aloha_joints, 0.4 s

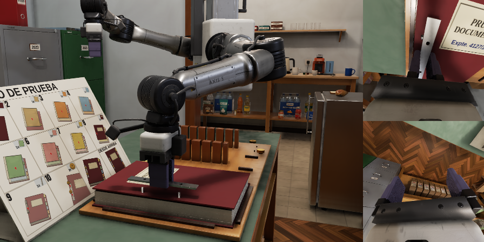R joints 103 -1 -81 74 -80 102 -104, 508 102 330, 0 0 -100, 0 100 0, 94. L joints 15 87 -26 66 93 -79 127, 356 764 83, 1 0 -100, -50 -87 0, 17. Torso joints 332. Base. Camera 443 1432 340, -18 -96 -20, -98 19 0
[0.269, 1.527, -0.463, 1.146, 1.619, -1.373, 2.208, 0.18, 1.802, -0.011, -1.414, 1.285, -1.388, 1.780, -1.808, 1.00, 0.332, 0.000, 0.000, 0.000]

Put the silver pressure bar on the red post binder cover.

[0.332, 1.467, -0.441, 1.082, 1.539, -1.426, 2.174, 0.00, 1.802, -0.011, -1.414, 1.284, -1.388, 1.780, -1.808, 1.00, 0.332, 0.000, 0.000, 0.000]
